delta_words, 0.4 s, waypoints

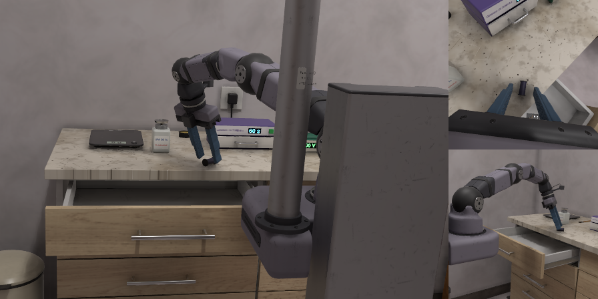R -21 401 1565, 27 91 31, 76 0 -65, 56. Camera 552, 1 24 97, 100 -6 0

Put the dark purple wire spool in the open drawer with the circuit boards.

R right 4 down 10 away 5 tipaway 0
